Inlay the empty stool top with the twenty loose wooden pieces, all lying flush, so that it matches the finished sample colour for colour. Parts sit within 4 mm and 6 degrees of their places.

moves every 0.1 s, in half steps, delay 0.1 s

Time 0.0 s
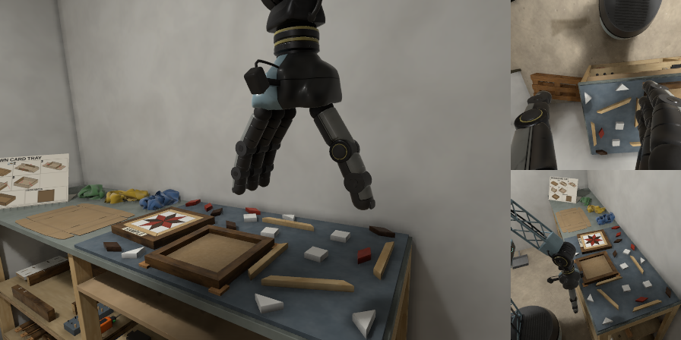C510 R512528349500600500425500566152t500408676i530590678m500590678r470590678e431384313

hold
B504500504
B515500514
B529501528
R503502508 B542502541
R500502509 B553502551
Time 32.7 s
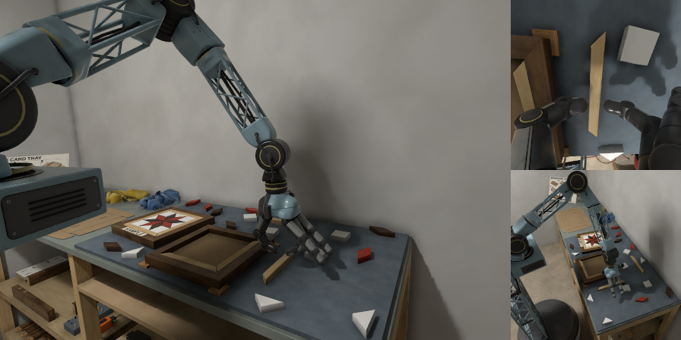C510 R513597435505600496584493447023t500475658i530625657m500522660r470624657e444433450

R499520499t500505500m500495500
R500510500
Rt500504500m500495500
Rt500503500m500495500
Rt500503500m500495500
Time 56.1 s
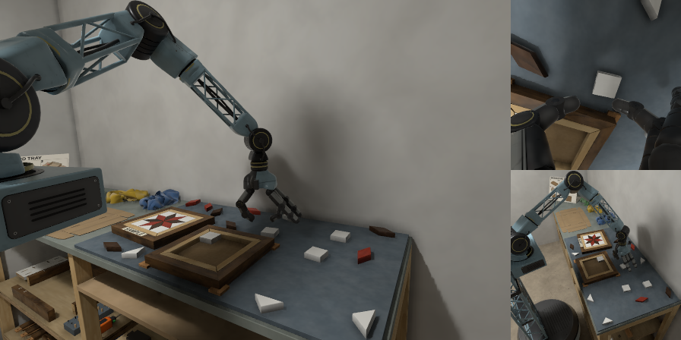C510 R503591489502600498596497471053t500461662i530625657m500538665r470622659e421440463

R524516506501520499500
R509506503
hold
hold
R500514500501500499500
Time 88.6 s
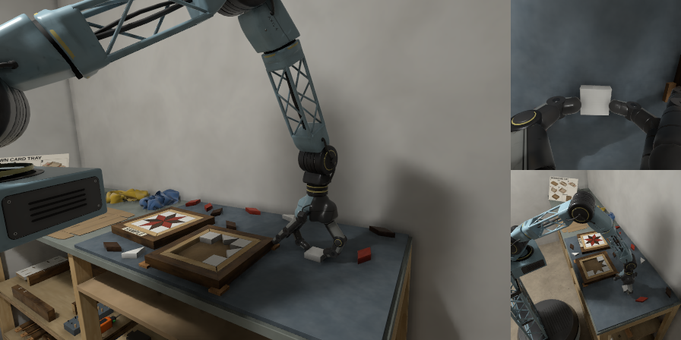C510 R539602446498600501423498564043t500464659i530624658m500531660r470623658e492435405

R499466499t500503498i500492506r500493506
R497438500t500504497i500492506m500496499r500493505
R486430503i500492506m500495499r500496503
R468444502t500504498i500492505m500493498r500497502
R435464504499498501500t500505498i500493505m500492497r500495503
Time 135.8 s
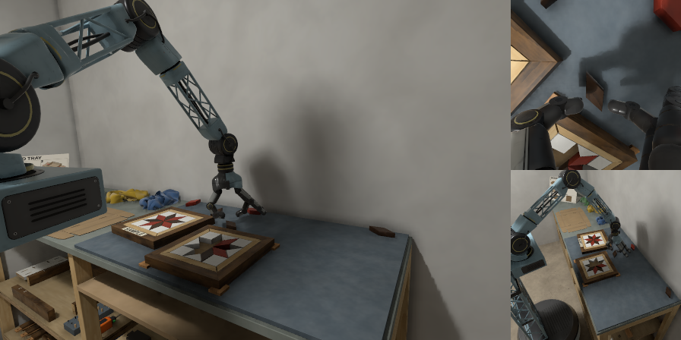C510 R471594511505600499599495513038t500468658i530622659m500530660r470623658e415435461

Ri500504496
hold
R501508499
R501522499
R501530499500502500500
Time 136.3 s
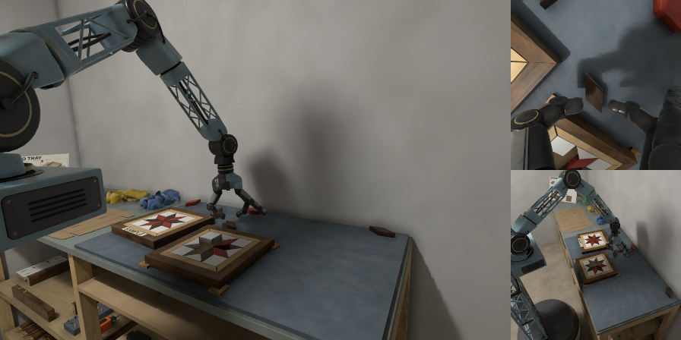C510 R472596511505600500599495513038t500468658i530622659m500530660r470625657e415435462

R500530500
R500524500t500504500i500503497m500496500
R500516500t500505500m500495500
R500508500t500505500m500495500
Rt500504500i500503497m500495500
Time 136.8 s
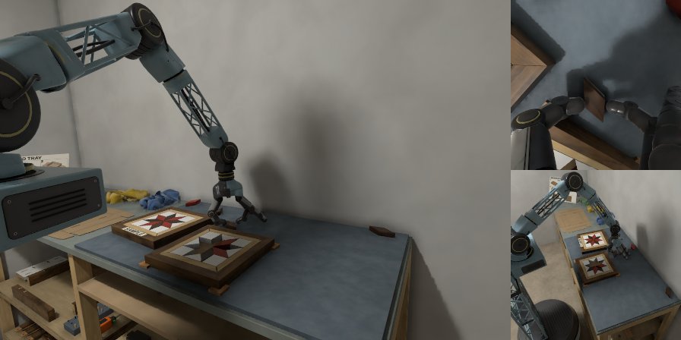C510 R472602511505600500599495512032t500471658i530621660m500526660r470625657e417440464

Rt500499500m500495500
Rt500499499i500503497m500497499r500499501
Rt500501498i500499500m500495497r500494505
Ri500496503m500497498r500493506
Rt500504499i500495504m500496498r500493506
R500482500i500497502m500496499r500492506
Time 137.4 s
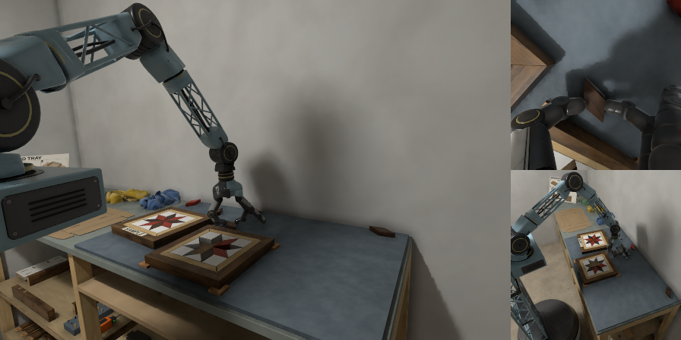C510 R472602511505600500599495512029t500471657i530616664m500523660r470620661e417440464

R500448500i500499501r500492506
R500430494500496500500r500492506
R501436479500490500500i500501499m500495498r500492505
R502456452500480500500
R504468421500466500500
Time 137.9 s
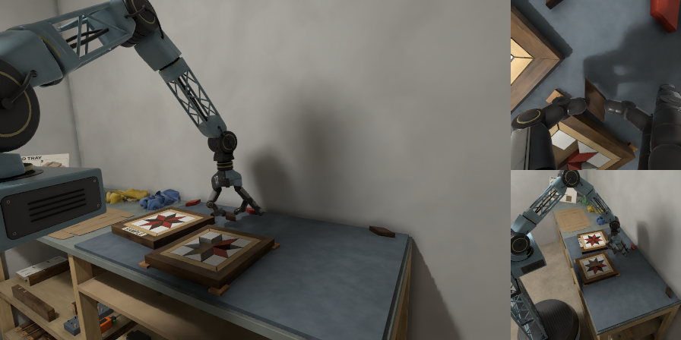C510 R471591510505600500599495515028t500472658i530611668m500524660r470609669e416431459

R506480392499454501500r500496502
R505490375499448501500r500496502
R505498370499444501500
R505502370499444501500r500496502
R505510373499446501500
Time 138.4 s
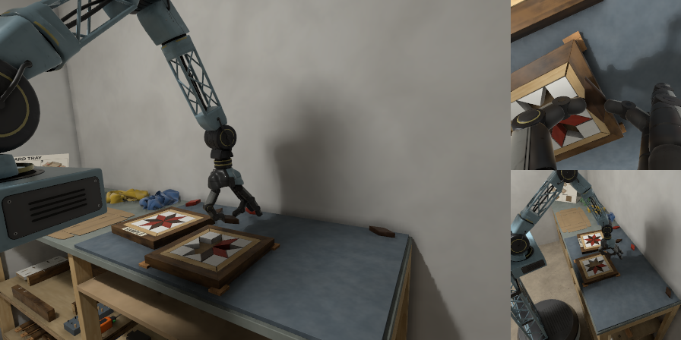C510 R472586483504600502585495553028t500472658i530607671m500524660r470602673e429415444

R505524378499448501500
R503528398499456501500
R504524429499470501500
R500516462500484500500
R500508486
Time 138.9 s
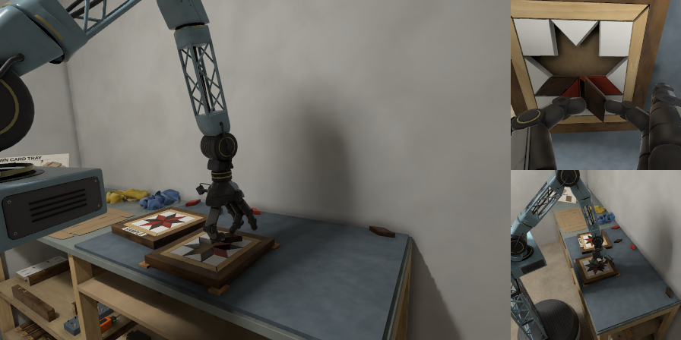C510 R473591455502600503556496583028t500472658i530606671m500524660r470600674e448411429

hold
R501498499497500500500
hold
R500500500
hold
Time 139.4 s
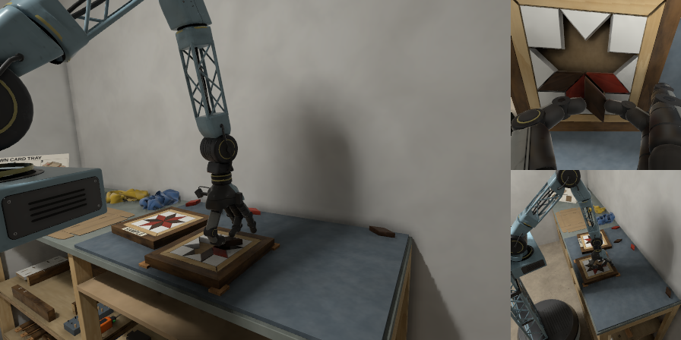C510 R473592453503600503553496585028t500472658i530606671m500524660r470600674e449411429

R500502500503500500500
R499506499506500497500
R500510497507500496500
R499512499
R499512501
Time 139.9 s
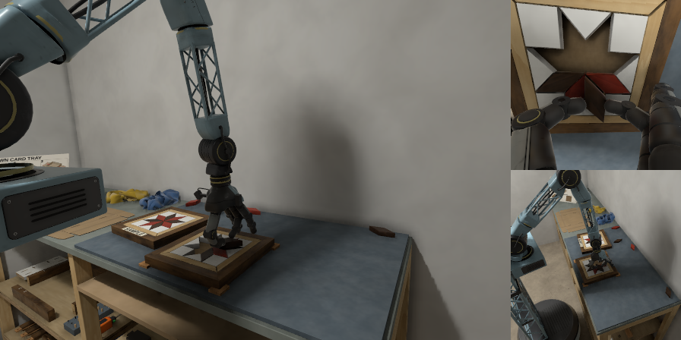C510 R473593453504600506553493584028t500472658i530606671m500524660r470600674e451412428

R500510500
R501510499
R500510497500502500500
R499508499
R500504500
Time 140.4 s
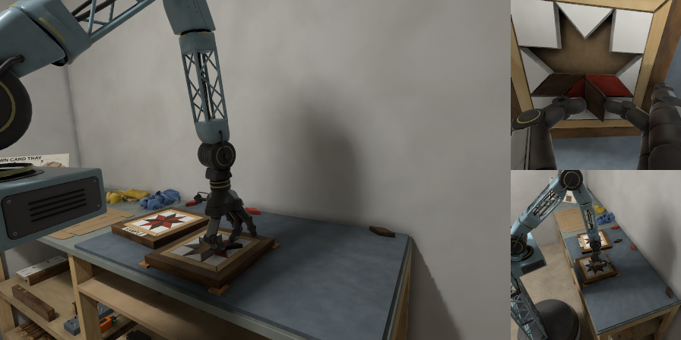C510 R473596453504600506553492584028t500472658i530606671m500524660r470600674e453414429

hold
hold
hold
R500502500t500502499i500503498m500496498
Rt500501500i500501499m500499500
Rt500499500i500501500m500501500r500499500
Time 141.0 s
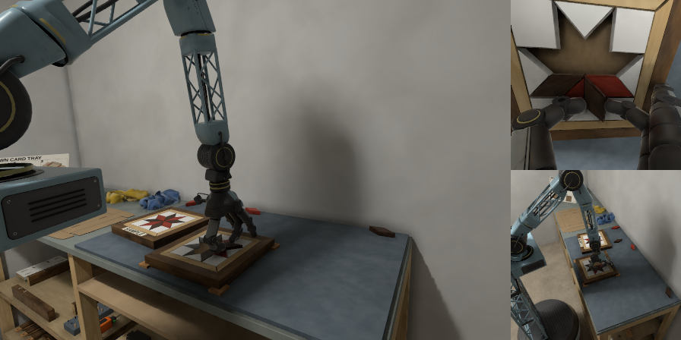C510 R473597453505600507554492584028t500472658i530606671m500524660r470600674e454415429

R500502500r500499500
Rt500498500i500502499m500502500r500500501
Rt500498500m500502500r500500501
R500496500i500499501
R500478500t500496500i500499500m500504500r500500499
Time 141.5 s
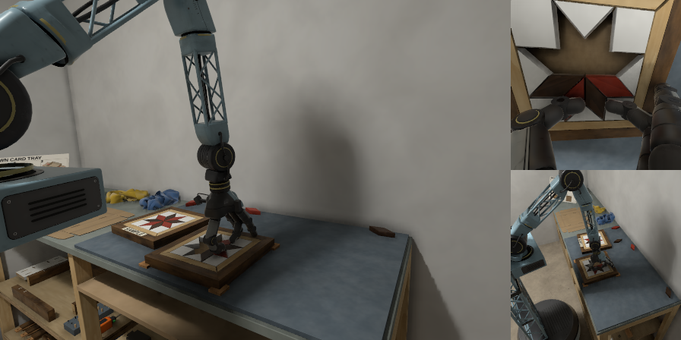C510 R473597453505600507554492584032t500471658i530607671m500526660r470602673e454415429

R506458500t500497500
R525450499497496500500i500507495m500503500r500509495
R552460500494494497500i500511492r500514491
R591476501491490497500i500519487r500516490
R620486498487488496500i500514490r500514490
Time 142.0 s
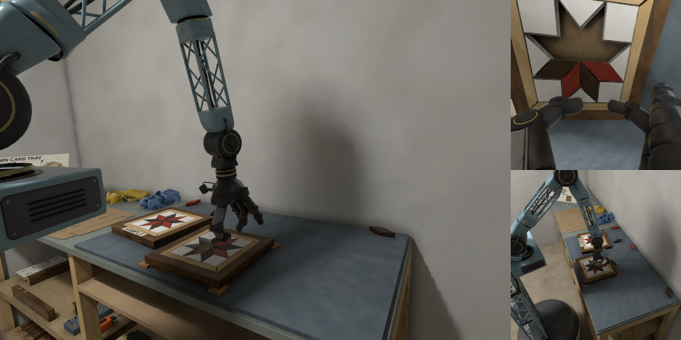C510 R480588453506600504551493586038t500468657i530607671m500529660r470611668e450409425

R639492496486486495500r500510492
R641498497486486495500i500505496r500505495
R643500498487486493500i500506494r500503497
R644500496487486493500r500505496
R641500496487486490500t500501500i500504496r500505496
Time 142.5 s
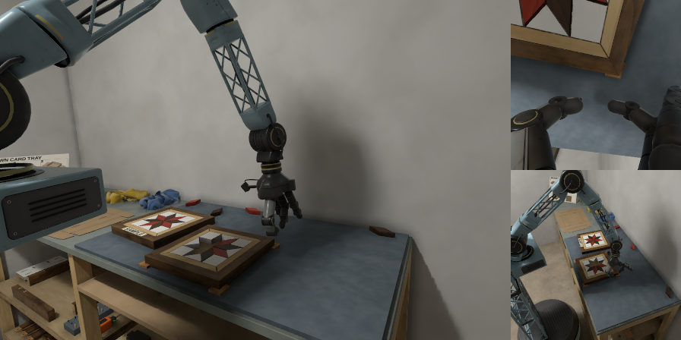C510 R516586452509599494540502592039t500467658i530621661m500529660r470620661e458416427

R641500496487488490500i500503497r500504496
R640500498487488490500i500503497
R643500498487486490500r500502498
R640502498488486489500i500503497r500504496e543566513
R641502496490486488500i500506494e543570510
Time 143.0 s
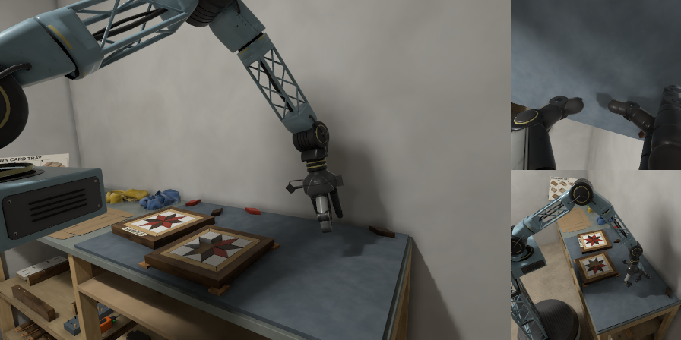C510 R553586451517597483529512595038t500468658i530618663m500529660r470622660e471431429

R641500496490486488500e545574505
R641500496491488489500e551580499
R641500496491488489500
R639502496490488488500
R632504498490488488500
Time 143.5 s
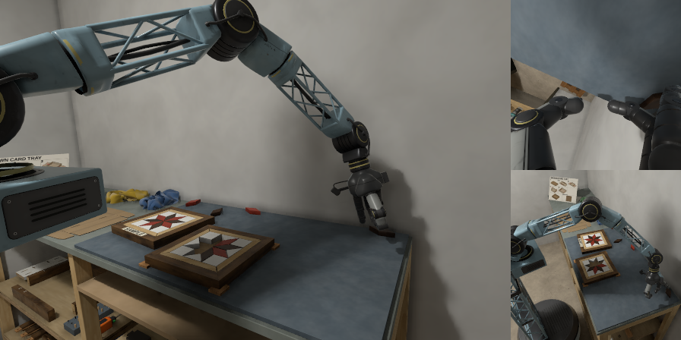C510 R590586450526594476519519596038t500468658i530619662m500529660r470622659e484451429

R622506497493488487500
R593506498496490490500
R562504498497494492500
R531502502
hold
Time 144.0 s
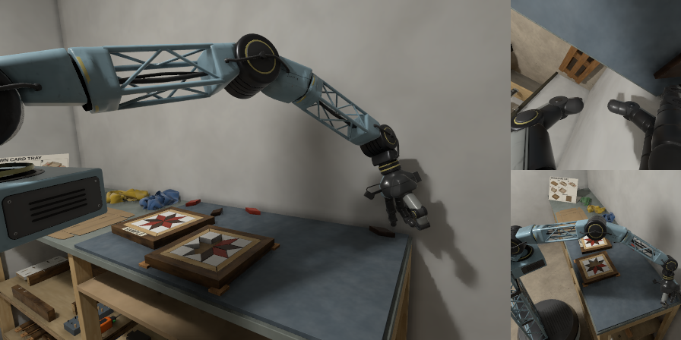C510 R615587449534590473514524596038t500468658i530619662m500529660r470622659e495474425

hold
hold
hold
hold
R500514500
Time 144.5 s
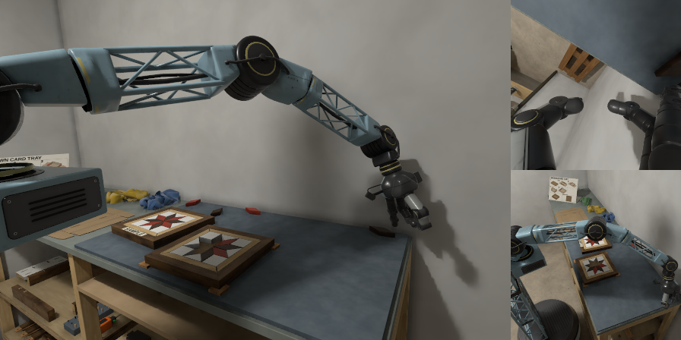C510 R615587449535590473514523596038t500468658i530619662m500529660r470622659e495475425

R500528500
R499532499
R499522499
R491510497
R486504495
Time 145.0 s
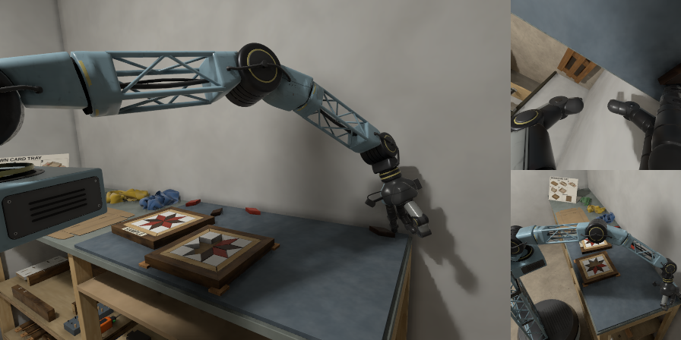C510 R615593449535590473514523596038t500468658i530619662m500529660r470622659e496479425

R476500491
R467498485
R461498485
R459500488
R456500494
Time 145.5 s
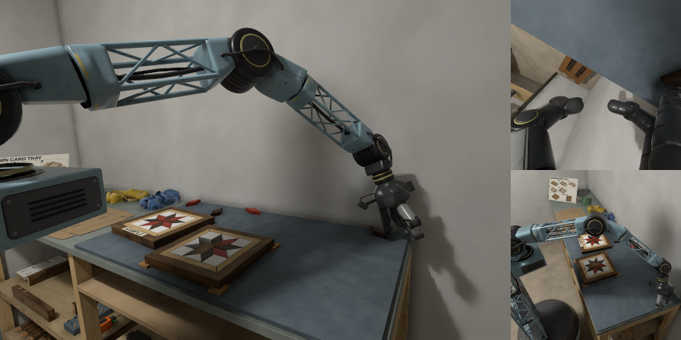C510 R608593446536590474514523596038t500468658i530619662m500529660r470622659e493470427

R458498498
R458498504
R461500507
R469500506
R479500505
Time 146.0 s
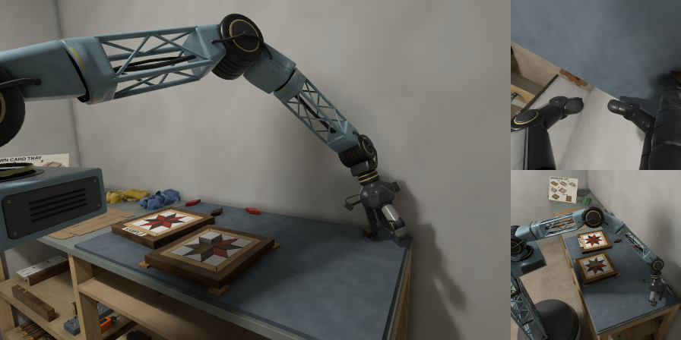C510 R597593446536590474514523596038t500468658i530619662m500529660r470622659e487461431

R489500503
hold
hold
hold
R500482500
R499468504501496501500
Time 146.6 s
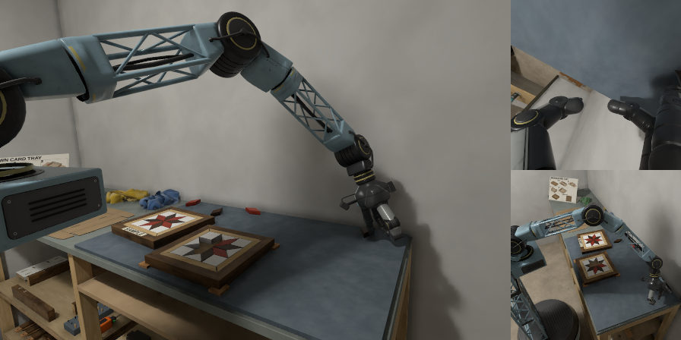C510 R595593447536590473514523596038t500468658i530619662m500529660r470622659e485460432

R496464518504484504500
R494476536506470508500
R492486561510452515500
R488492585515438519500
R488496594515430525500
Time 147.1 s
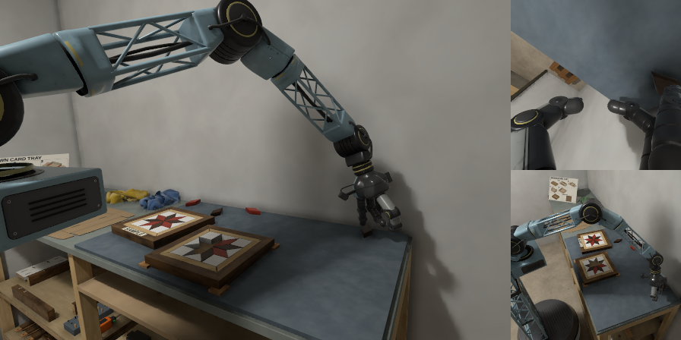C510 R594587455534593484492519598038t500468658i530619662m500529660r470622659e487452426

R488502596513428527500
R490508595512430528500
R489514589509436528500
R492528570506450522500
R494546547505466515500
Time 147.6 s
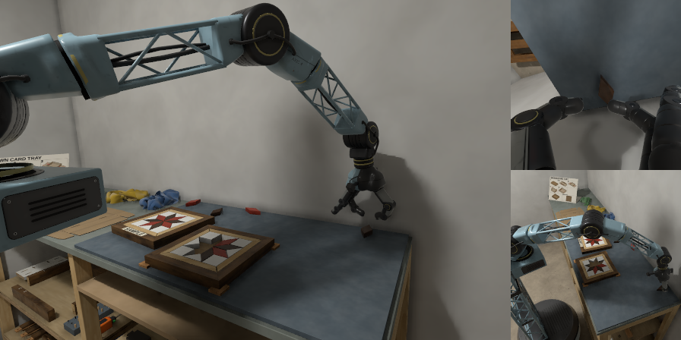C510 R590588479513599508435503576038t500468658i530619662m500529660r470622659e500463412

R496540524503482508500
hold
hold
hold
hold
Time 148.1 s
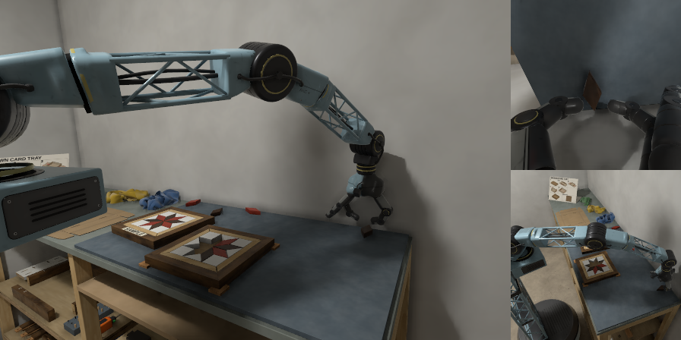C510 R589595485504599511423496564038t500468658i530619662m500529660r470622659e503478413

hold
hold
R500500503
R500500503
hold
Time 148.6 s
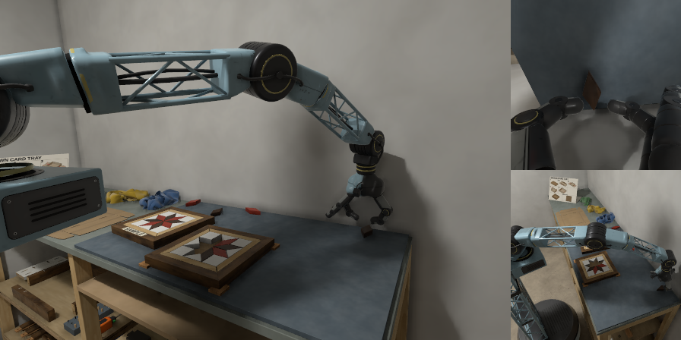C510 R589595486504599511424496564038t500468658i530619662m500529660r470622659e503478413

hold
hold
R500492500
R500486500500496500500
R501486499500482500500
R503494497500466500500
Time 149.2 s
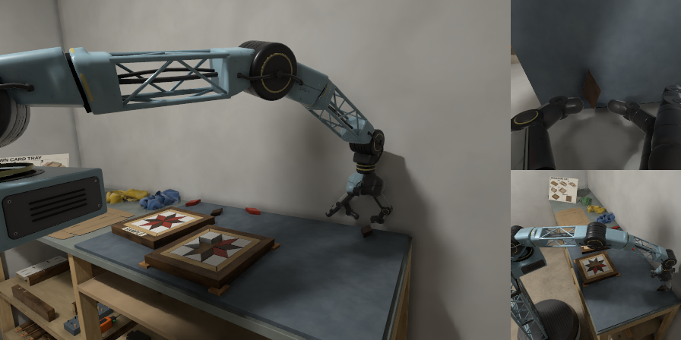C510 R589593486504599511423496564038t500468658i530619662m500529660r470622659e503477413

R504500496500448500500
R507502496500436500500
R507510496500444500500
R504516498500462500500
R500512500500482500500
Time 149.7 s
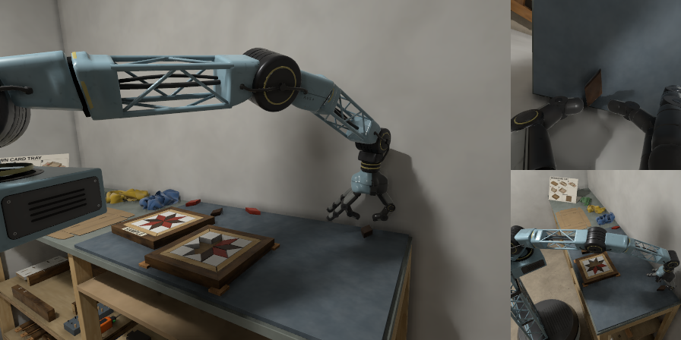C510 R590593485499599512403496525038t500468658i530619662m500529660r470622659e505484411

hold
R499500499500500500500
hold
R500502500
R501514501
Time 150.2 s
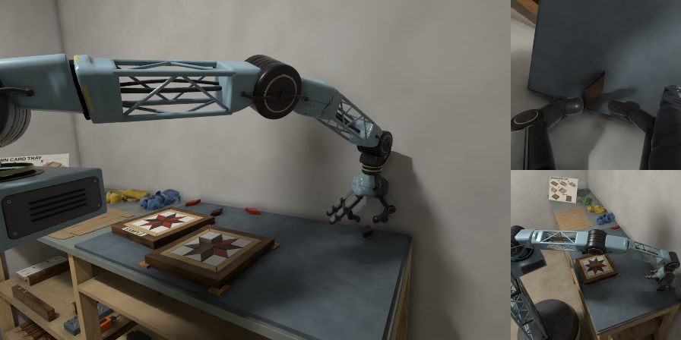C510 R590595485498599511401496517038t500468658i530619662m500529660r470622659e505486411

R501528501500498500500
R500536500
R500528500t500502501m500498500r500503497
R499518499t500505500m500495499
R500510500m500495500
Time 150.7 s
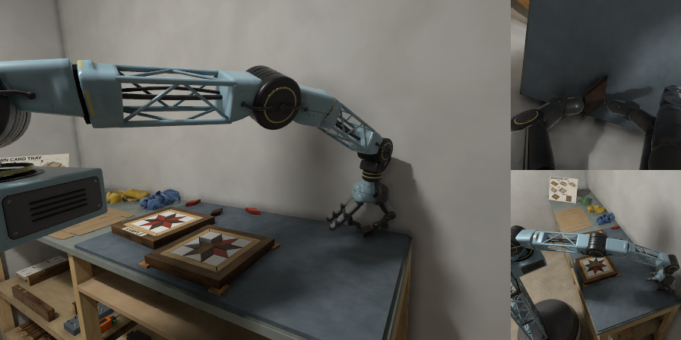C510 R590601485498599511401496516037t500468658i530619662m500529660r470622659e505492412

Rt500504500m500495500r500503497
Rt500503500m500495500
R500500500t500498500m500499500
Rt500500499i500504496m500497498r500502498
Rt500501498i500499500m500496497r500498502
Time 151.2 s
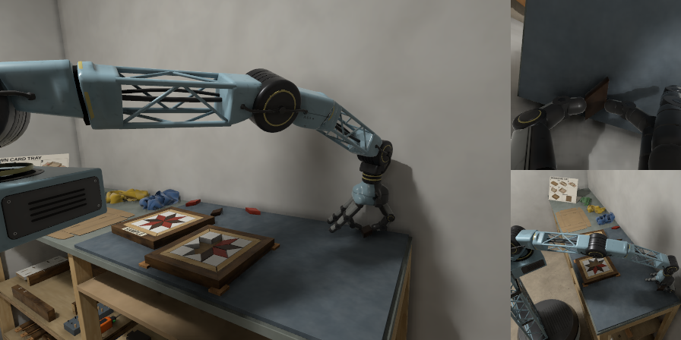C510 R590602485498599511401496516029t500472658i530619662m500524660r470621661e505493412

Rt500503499i500497503m500495498r500495504
Ri500496503r500494504
Ri500498502r500494504
R499500499r500494504
Ri500497502r500492505
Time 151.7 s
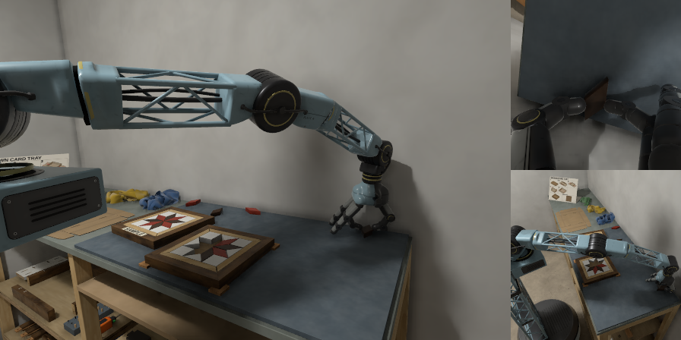C510 R590602485498599511401496516028t500472658i530614666m500523660r470613666e505494412

Ri500498501r500492505
hold
Rr500494503
hold
R500482500
R500450500
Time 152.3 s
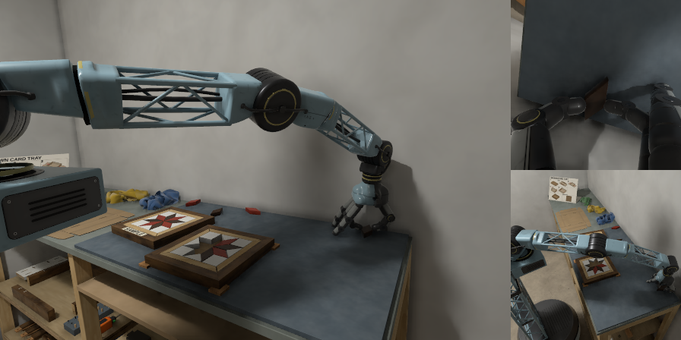C510 R590602485498599511401496516028t500472658i530606672m500523660r470602673e505493412

R494428497
R479434496500504500500
R462456494500510500500
R443472490501514501500
R430480486501516501500
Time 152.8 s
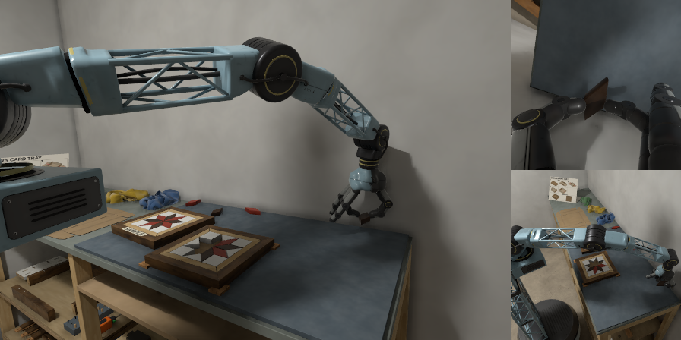C510 R587589484499599512402497519028t500472658i530606672m500523660r470601673e505475409

R419486484499518501500
R409492482499522501500
R399498481499524501500
R388498479499526501500
R376498476499528501500
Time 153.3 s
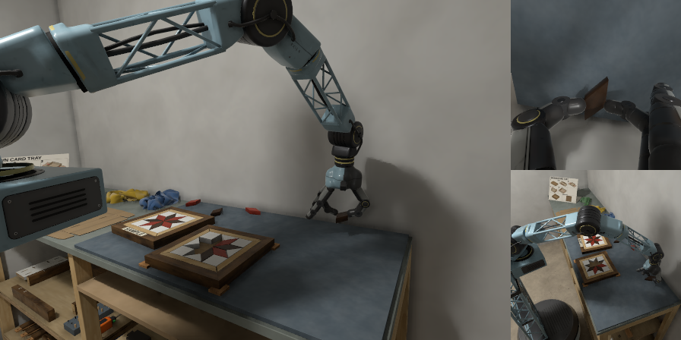C510 R565587480501599512407497537028t500472658i530606672m500523660r470601673e499449405

R369498475500530503500
R366498475500532503500
R368500474499532501500
R366500475499530501500
R366500475499530501500
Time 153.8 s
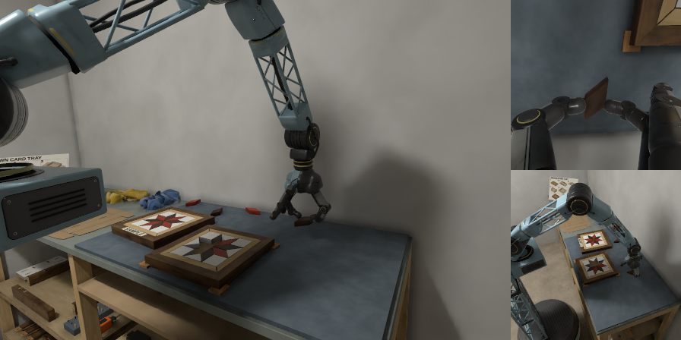C510 R532586473505599512421496561028t500472658i530606672m500523660r470601673e483427410

R368500474499530501500
R366500475499532501500
R365500477499532501500
R366498475499530501500
R366500475499530501500
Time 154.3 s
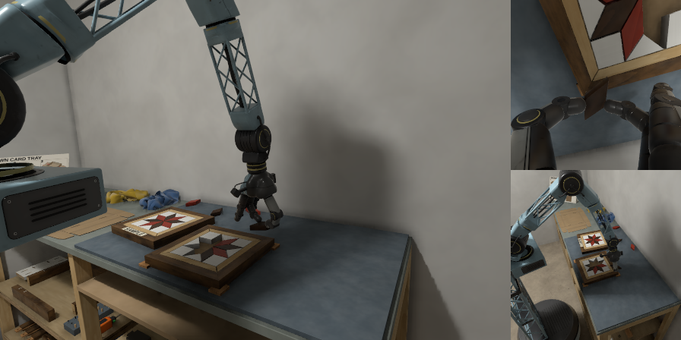C510 R498586467508599511441496581028t500472658i530606672m500523660r470601673e462413420

R368502474499532501500
R366506475497532500500
R373514476497530500500
R381526478499528501500
R408528481499520501500
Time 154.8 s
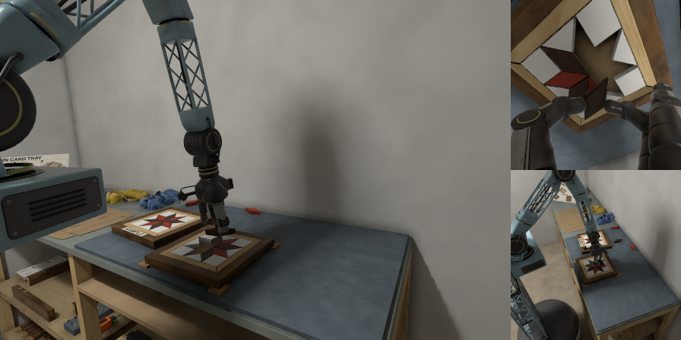C510 R464587460511599508466496594028t500472658i530606672m500523660r470601673e436407432

R437524487499512501500
R469512495499506501500
R489506497
hold
hold
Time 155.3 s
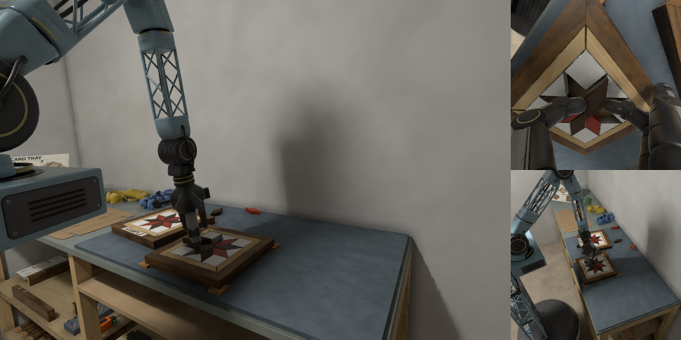C510 R449592457511599506477496597028t500472658i530606672m500523660r470601673e427409439

hold
R501502499504500501500
R501508499510500501500
R501510499510500501500
R501510499
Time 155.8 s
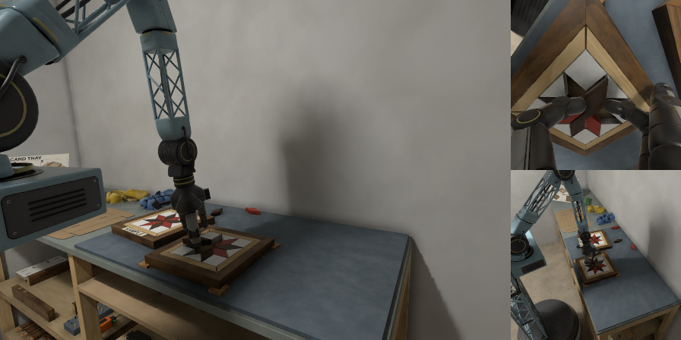C510 R449593457510599509477493597028t500472658i530606672m500523660r470601673e431410438

R499510499
R497510500
R499510501
R497510500
R499508499
